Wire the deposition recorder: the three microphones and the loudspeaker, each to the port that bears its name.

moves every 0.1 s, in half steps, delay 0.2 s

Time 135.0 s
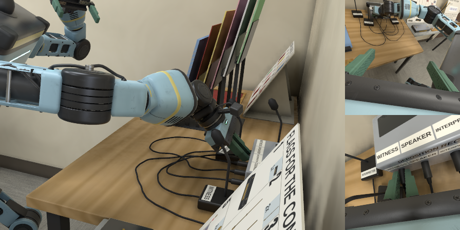C519 R556599455570571499468531410012e463546403 L430521535546549426421486441110e402557620

R496500502500500500528
hold
hold
hold
hold
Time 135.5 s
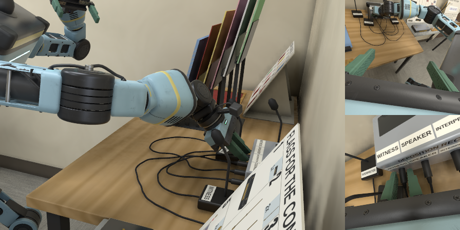C519 R556599456571571500468531410028e463546404 L430521535546549426421486441110e402557620

hold
R492492500
R478478501e497476482
R462458502498500502500e497466476
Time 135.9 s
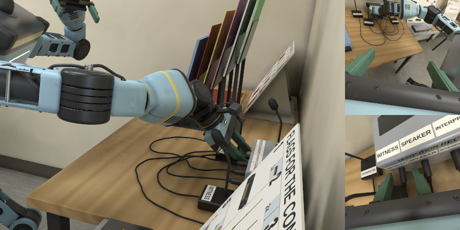C519 R555598456570571500468531410040e463546403 L430521535546549426421486441110e402557620

R448442507494500504500e495460476
R443432513488500507500e498452492
R443426521481500511500
R445426523479500513500
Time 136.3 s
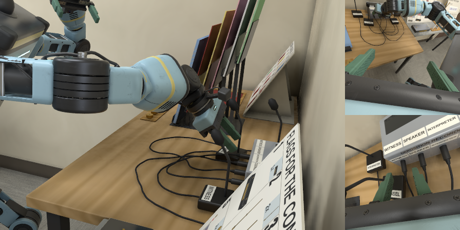C519 R545586457569573497468526409040e462537399 L430521535546549426421486441110e402557620

R445430523481500511500
R453440519486500509500
R463454514492500506500
R478472507
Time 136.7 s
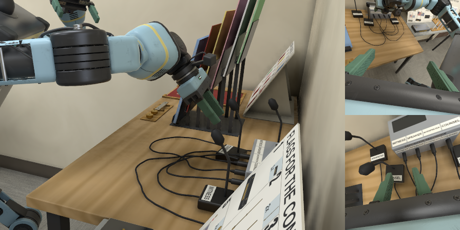C519 R534573462563576488467512406040e462528402 L430521535546549426421486441110e402557620

R492488504
R498498502
hold
hold
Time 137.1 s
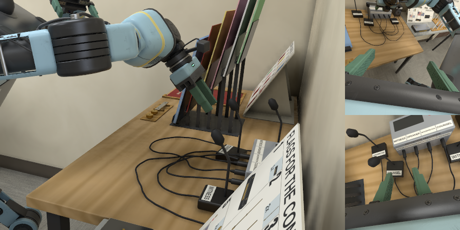C519 R530568463562577486467510406040e461524403 L430521535546549426421486441110e402557620

hold
hold
hold
hold
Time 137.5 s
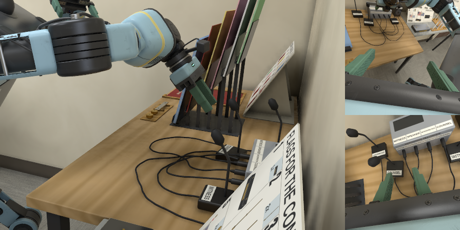C519 R530568463562577486466510406040e461524403 L430521535546549426421486441110e402557620

hold
hold
hold
hold
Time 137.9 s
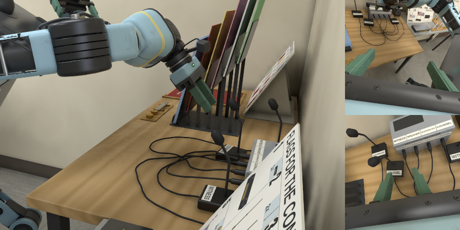C519 R530568463562577486466510406040e461524403 L430521535546549426421486441110e402557620

done
